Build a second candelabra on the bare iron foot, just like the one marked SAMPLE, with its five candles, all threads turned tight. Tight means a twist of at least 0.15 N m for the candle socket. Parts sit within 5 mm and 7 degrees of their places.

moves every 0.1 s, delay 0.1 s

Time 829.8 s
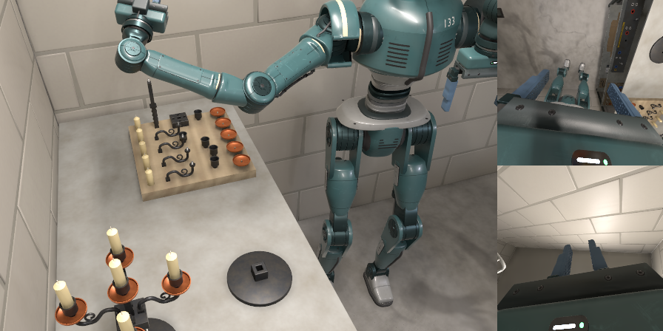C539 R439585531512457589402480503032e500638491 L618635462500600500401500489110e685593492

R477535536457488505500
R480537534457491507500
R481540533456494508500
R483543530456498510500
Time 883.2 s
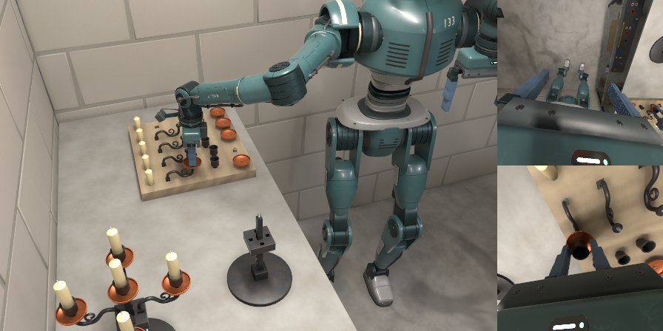C539 R453709513494600498477501597038e517627478 L618635462500600500401500489110e685593492

R500500500503446501500
R500500500503446501500
R500500500503446501500
R500500500503445501500
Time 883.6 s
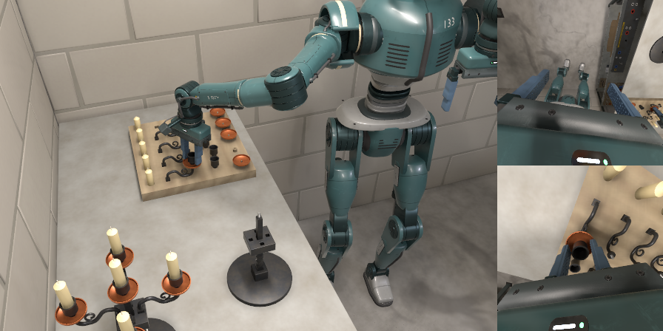C539 R453709513494600498413496549038e518630478 L618635462500600500401500489110e685594492

R500500500503446502500
R500500500503446502500
R500500500504447501500
R500500500503449501500
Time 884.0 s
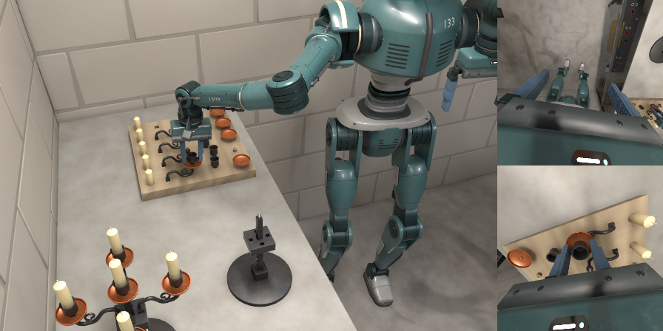C539 R453709513493600498405493468038e519633478 L618635462500600500401500489110e685594492

R500500500502468501500
R500500501501490500500
hold
hold
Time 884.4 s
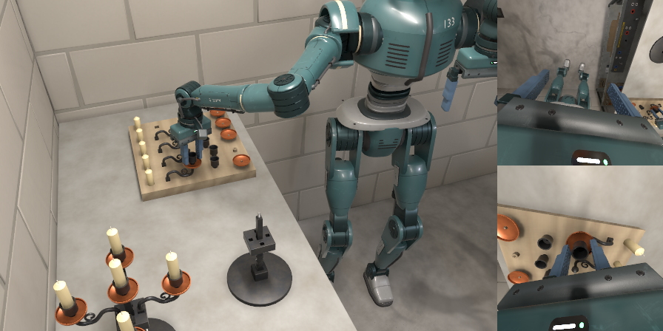C539 R453709513494600498424494435038e519635478 L618635462500600500401500489110e685594492

R500500500500500500463
hold
hold
hold
